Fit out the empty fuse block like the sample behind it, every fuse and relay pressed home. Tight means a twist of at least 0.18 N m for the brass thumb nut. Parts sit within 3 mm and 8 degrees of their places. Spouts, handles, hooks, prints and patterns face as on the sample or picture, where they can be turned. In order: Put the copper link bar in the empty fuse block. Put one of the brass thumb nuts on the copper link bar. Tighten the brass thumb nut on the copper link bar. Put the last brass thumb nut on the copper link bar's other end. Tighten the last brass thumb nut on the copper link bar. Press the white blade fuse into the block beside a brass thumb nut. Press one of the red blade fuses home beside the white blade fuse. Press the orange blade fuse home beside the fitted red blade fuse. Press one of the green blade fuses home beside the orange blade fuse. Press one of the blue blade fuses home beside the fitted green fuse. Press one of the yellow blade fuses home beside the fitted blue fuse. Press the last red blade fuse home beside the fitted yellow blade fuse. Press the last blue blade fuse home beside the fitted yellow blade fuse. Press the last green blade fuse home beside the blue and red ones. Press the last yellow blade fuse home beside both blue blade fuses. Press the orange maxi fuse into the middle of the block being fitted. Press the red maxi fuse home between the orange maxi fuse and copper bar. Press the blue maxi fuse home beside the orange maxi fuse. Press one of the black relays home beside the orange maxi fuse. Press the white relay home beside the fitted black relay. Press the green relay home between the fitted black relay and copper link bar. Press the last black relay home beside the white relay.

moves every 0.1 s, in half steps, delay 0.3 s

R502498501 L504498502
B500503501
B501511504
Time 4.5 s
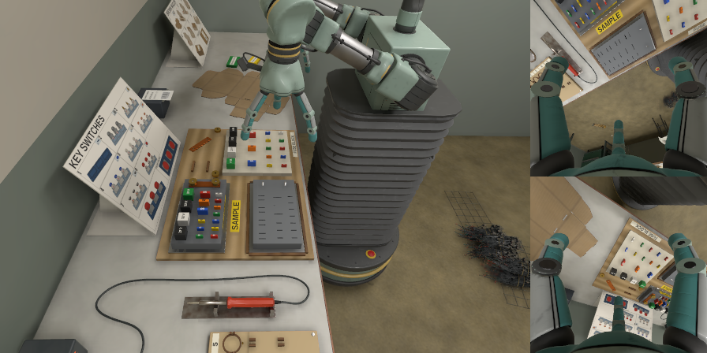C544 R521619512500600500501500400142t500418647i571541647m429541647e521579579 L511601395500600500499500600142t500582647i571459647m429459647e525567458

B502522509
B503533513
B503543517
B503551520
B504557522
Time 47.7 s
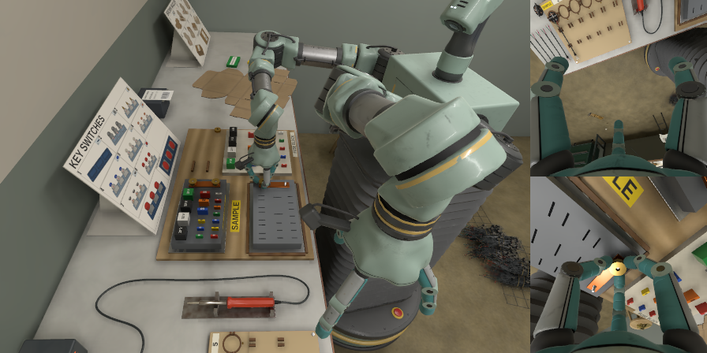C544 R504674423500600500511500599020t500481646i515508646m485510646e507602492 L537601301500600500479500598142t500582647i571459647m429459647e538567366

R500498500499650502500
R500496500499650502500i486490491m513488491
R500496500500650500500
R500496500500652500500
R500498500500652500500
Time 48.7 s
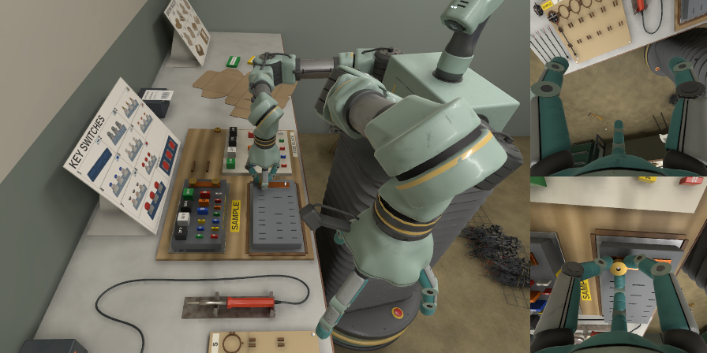C544 R504674422500600500579500439020t500482646i516508647m485510646e507619492 L537601301500600500479500598142t500582647i571459647m429459647e538567366

R501496503500554500500
hold
hold
hold
hold
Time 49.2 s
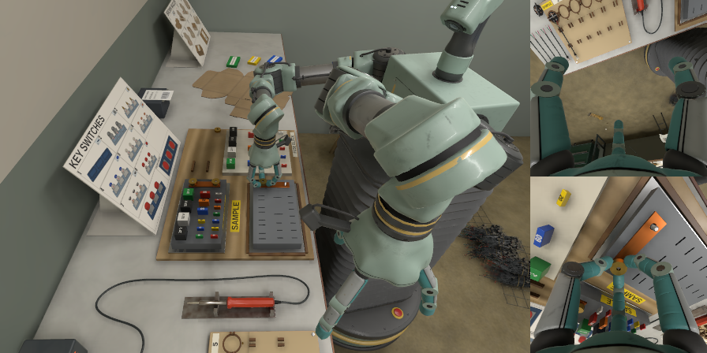C544 R504674422500600500513500401019t500482646i516508647m485509646e508625492 L537601301500600500479500598142t500582647i571459647m429459647e538567366

R501496503499484502500t500506497i491495496m507494496
R501496503499466502500t500499500i499500500m501500500e499496502
R501496503500432500500t500499500i501501500m499501500
R501498503502400501500t500498500i502501500m498501500
R501498503502374501500t500497500i503501500m497502500
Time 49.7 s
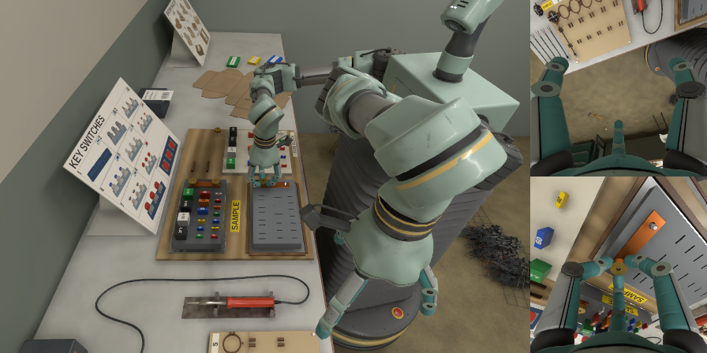C544 R504674422500600500524500403022t500481647i517509647m484509646e508625492 L537601301500600500479500598142t500582647i571459647m429459647e538567366

R502498501500360500500
R502498501500352500500i502500500m498501500
R502498501500350500500t500498500i502501499
R502496501500350500500
R502496501500350500500m499501500
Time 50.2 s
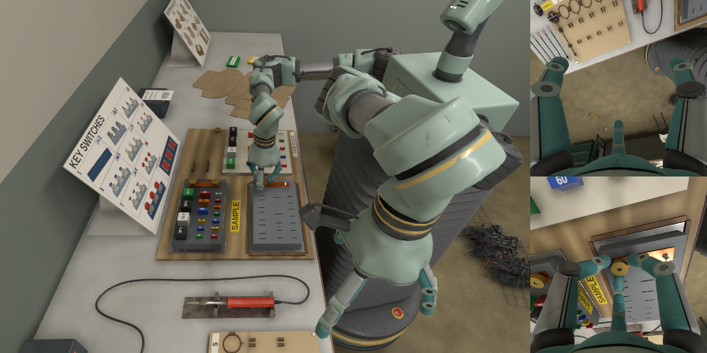C544 R504674422499600500593501463029t500478647i520511647m481511646e507617492 L537601301500600500479500598142t500582647i571459647m429459647e538567366

R502496501500350500500
R504498502500350500500e498468495
R504498502500350500500
R504498502502350501500
R502496501502348501500
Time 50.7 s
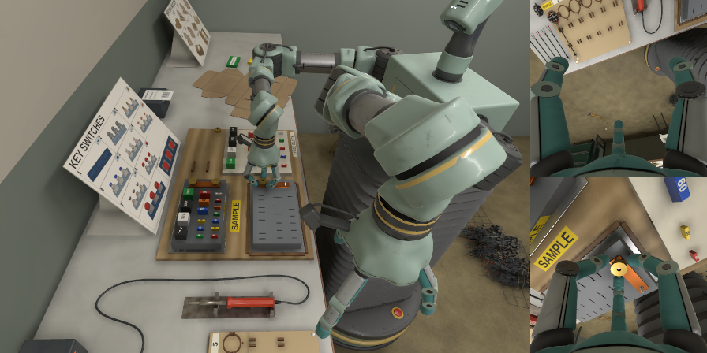C544 R504674422500600500575500567032t500476647i521511646m480512646e507608492 L537601301500600500479500598142t500582647i571459647m429459647e538567366

R502496501500348500500
R502496501500350500500
R501498503500350500500
R502498501500350500500
R502498501500350500500
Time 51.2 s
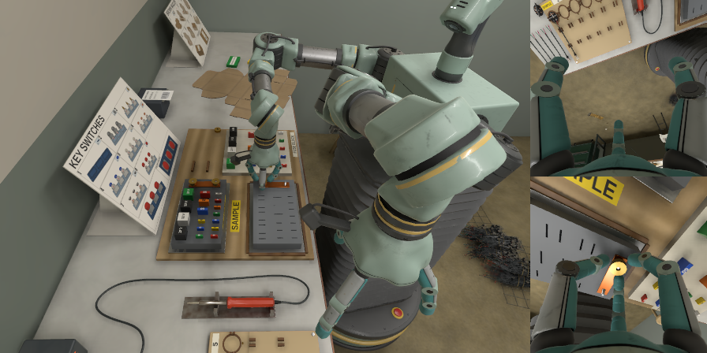C544 R504674422500600500473500596032t500476647i521512646m480512646e507600491 L537601301500600500479500598142t500582647i571459647m429459647e538568366

R502498501500350500500
R502498501500350500500
R502498501502350501500
R502496501502358501500
R502496501500398500500
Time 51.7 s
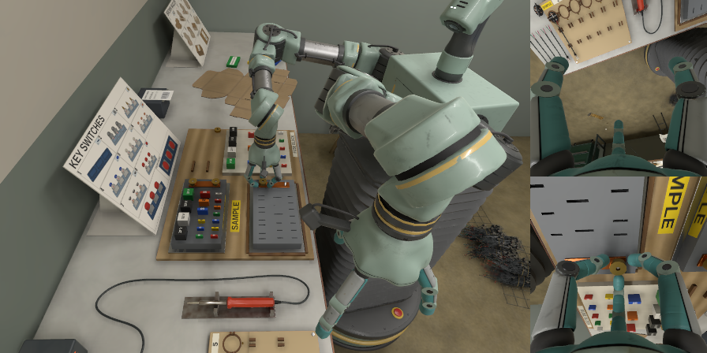C544 R504674422500600500402500519032t500476647i521512646m480512646e507593490 L537601301500600500479500598142t500582647i571459647m429459647e538568366

R501496503500446500500
R501498503500480500500
hold
hold
hold
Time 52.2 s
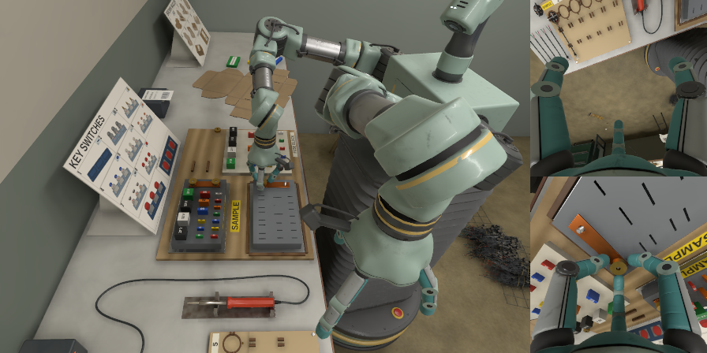C544 R504674422499600500407499464032t500476647i521512646m480512646e508590488 L537601301500600500479500598142t500582647i571459647m429459647e538568366

R502498501500516500500t500505500i496498500m504498500
R502498501500534500500
R502498501500568500500t500505500i496498500m504498500
R502498501500598500500t500501500i496498500m504497500
R502498501500626500500t500500499i496498500m504497500e495532507
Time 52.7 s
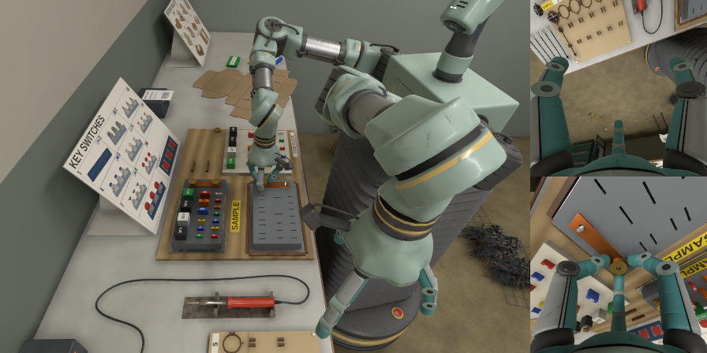C544 R504674423500600500404500471026t500479647i519510646m482511646e508590488 L537601301500600500479500598142t500582647i571459647m429459647e538568366

R502498501498640499500t500502499i499500500m501499500
R502498501499648502500t500507497i494497497m505496497
R504498502499650502500t500513495i488494493m511492493
R504498502499650502500t500515494i484492491m515489491
R502496501500650500500
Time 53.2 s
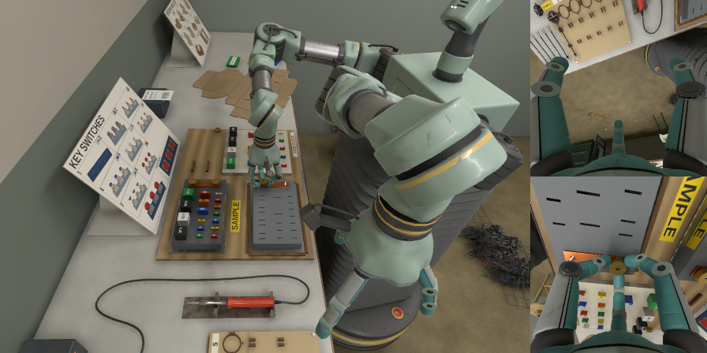C544 R504674422500600500423500564022t500480647i516509646m485510646e507595490 L537601301500600500479500598142t500582647i571459647m429459647e538567366

R502496501498650499500
R502496501500650500500
R502496501499652502500i486492492m513487491
R502496501499652502500
R502496501499652502500
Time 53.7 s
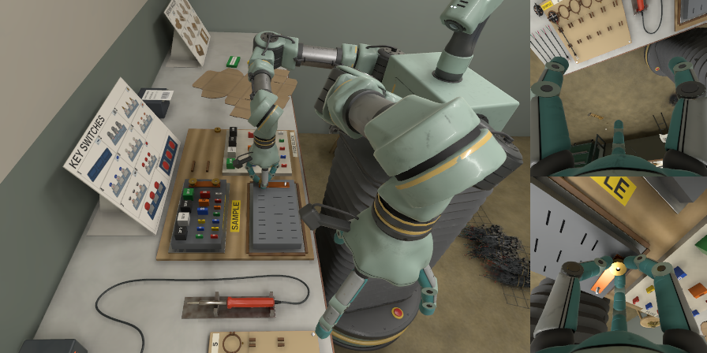C544 R504674423500600500512500599020t500482646i515509646m486511646e507602492 L537601301500600500479500598142t500582647i571459647m429459647e538567366

R500496500500650500500
R500496500500650500500e501544503
R500496500500650500500
R500496500499650502500
R500496500499650502500
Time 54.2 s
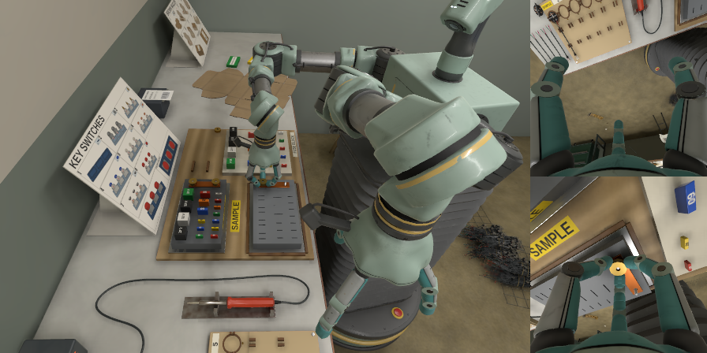C544 R504674423500600500594500534020t500482646i515509646m485511646e507610492 L537601301500600500479500598142t500582647i571459647m429459647e538567366

R499496502500652500500m513486491
R499496502500652500500
R499496502500652500500
R499496502499642502500e508548492
R499496502499602502500
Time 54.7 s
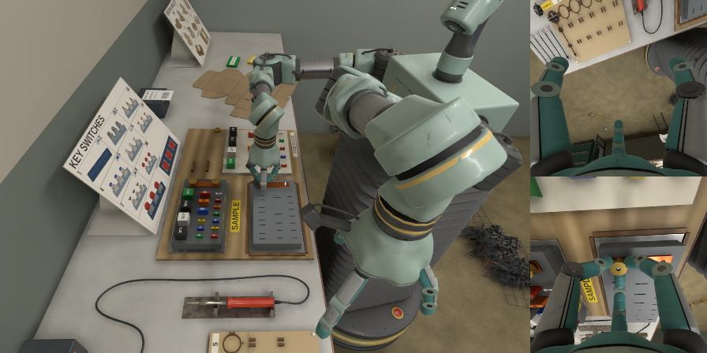C544 R504674422500600500572500431020t500482646i515509646m485511646e507619492 L537601301500600500479500598142t500582647i571459647m429459647e538568366

hold
R501496503500520500500
hold
hold
hold
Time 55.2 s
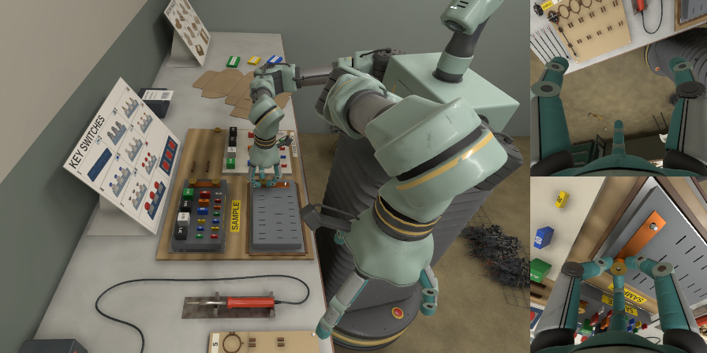C544 R504674422500600500513500401020t500482646i515510646m485509646e508626492 L537601301500600500479500598142t500582647i571459647m429459647e538567366

R501496503500484500500t500506498i493495497m507493496
R501496503500464500500t500501500i499500500m501500500
R499496502500430500500t500499500i501501500m499501500
R501496503500400500500t500497500i503501500m498502500
R501496503500374500500t500496499i504500499m497502499
R502496501500360500500m497502500
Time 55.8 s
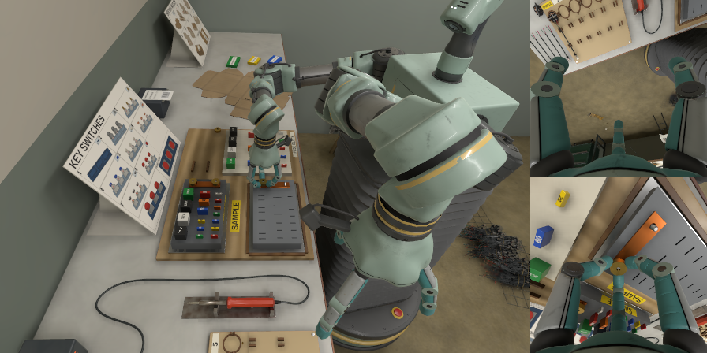C544 R504674422500600500530500404022t500481647i516512647m483509647e508624492 L537601301500600500479500598142t500582647i571459647m429459647e538568366

R502498501500352500500t500498500
R502498501500350500500i501500500
R502498501500350500500t500499500
R504496502500350500500t500499500i501500501
R504496502500350500500
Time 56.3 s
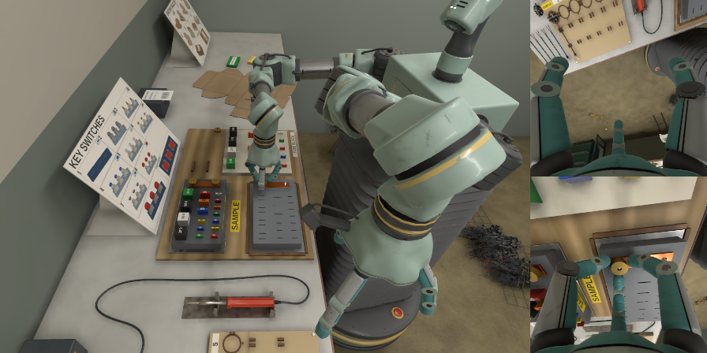C544 R504674422500600500593500463030t500477646i520512646m480511646e507615493 L537601301500600500479500598142t500582647i571459647m429459647e538568366

R504498502500350500500m499501500
R502498501500350500500
R502498501500350500500
R502496501500350500500
R502498501500350500500
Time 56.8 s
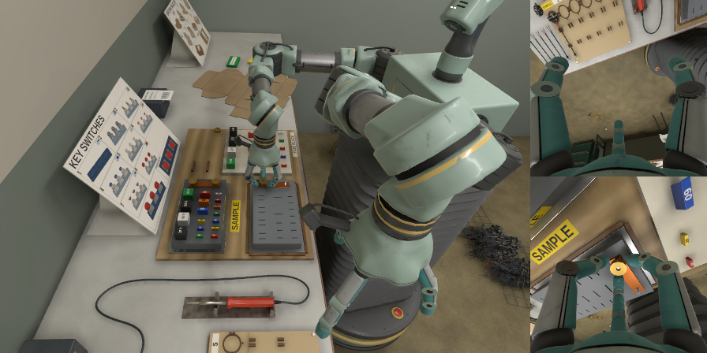C544 R504674423500600500567500574032t500476646i521512647m480512646e507605492 L537601301500600500479500598142t500582647i571459647m429459647e538568366

R502498501500348500500e500478494
R502496501500348500500
R501496503500350500500
R502496501500350500500
R502498501500350500500
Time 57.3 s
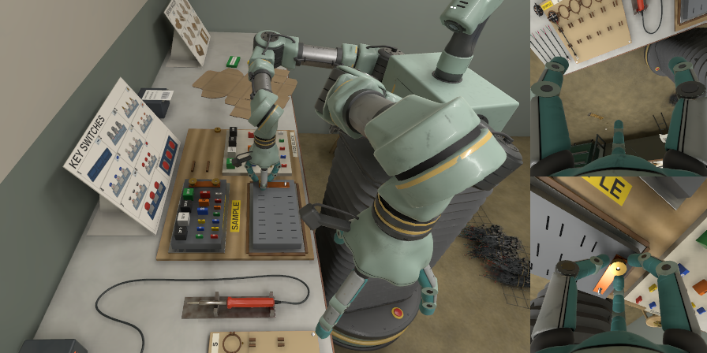C544 R504674422500600500463500593032t500476646i521512647m479512646e507599491 L537601301500600500479500598142t500582647i571459647m429459647e538567366

R502498501500350500500
R502498501500350500500
R502498501500358500500
R504498502500398500500
R501498503500446500500
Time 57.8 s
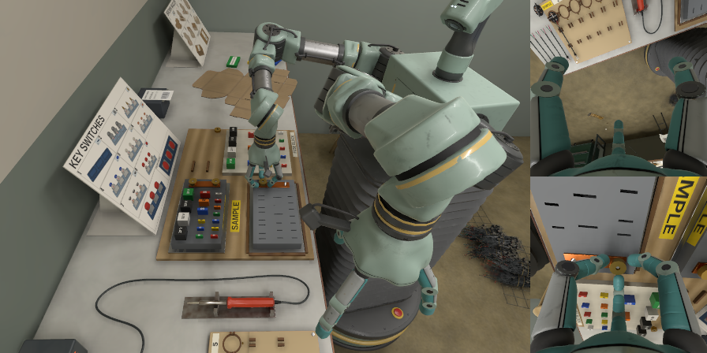C544 R504674422500600500402500519032t500476646i521512647m479512646e507592489 L537601301500600500479500598142t500582647i571459647m429459647e538567366

hold
hold
R502496501
hold
hold
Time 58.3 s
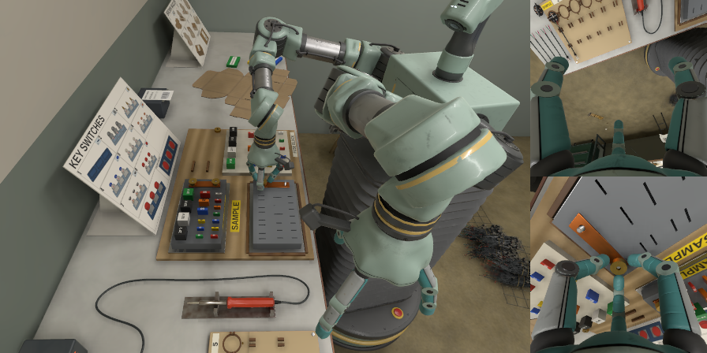C544 R504674423500600500407500464032t500476646i521512647m479512646e508590489 L537601301500600500479500598142t500582647i571459647m429459647e538567366

R502498501500514500500t500504500i496498500m503498500
R502498501500534500500m504497500
R502498501500568500500t500505500i495497500
R502498501500598500500t500505500i495497500m504498500
R502498501500624500500t500499500m504498500
R501498503499638502500t500502499i497499499m501499499
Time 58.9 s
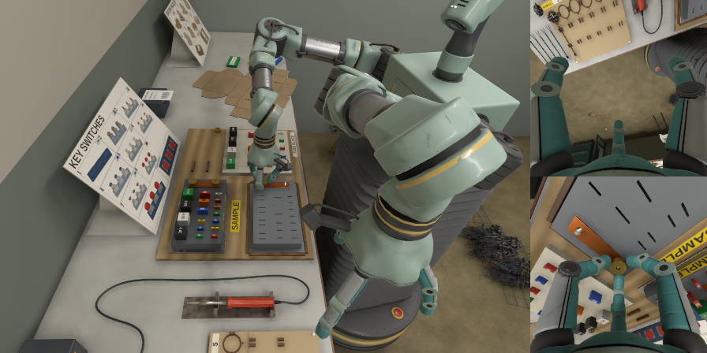C544 R504674422500600500401500488024t500480647i517510647m483510646e508591489 L537601301500600500479500598142t500582647i571459647m429459647e538567366

R501498503499646502500t500507497i492496496m507496497
R504498502500650500500t500513495i487493492m512492493
R502498501500652500500t500515493i483492490m515490491
R502496501500652500500t500513494
R502496501499650502500
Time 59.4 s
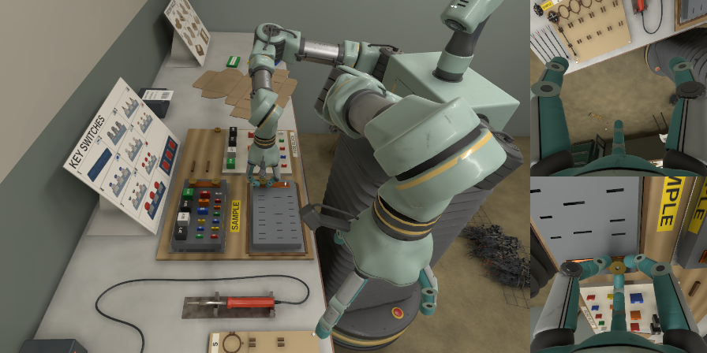C544 R504674422500600500439500579020t500481646i515508646m485510646e507596490 L537601301500600500479500598142t500582647i571459647m429459647e538567366

R502496501499650502500e498544510
R502496501499650502500
R502496501500652500500
R502496501500652500500
R500496500500652500500
